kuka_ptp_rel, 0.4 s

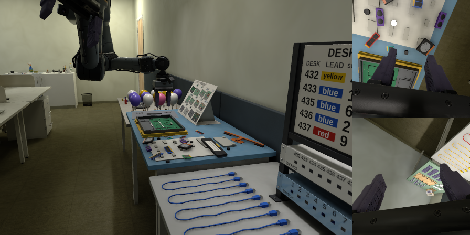R joints -6 6 94 134 4 -98 -44, -14 -706 536, -10 -67 -74, 75 43 -49, 94. L joints 4 0 -52 93 34 -96 113, 333 -25 223, 0 0 -100, -100 -7 0, 50. Torso joints 772. Base. Camera 41 -1302 490, 27 93 -25, 96 -27 1

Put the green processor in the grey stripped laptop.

R: PTP_REL {A1 -0.03, A2 0.24, A3 -0.04, A4 -0.13, A5 -0.01, A6 -0.03, A7 0.08}
L: PTP_REL {A1 0.05, A2 -0.26, A3 0.05, A4 -0.30, A5 -0.04, A6 0.16, A7 -0.01}
SET_base({forward 12.7, left -43.0, turn_left 0.00})
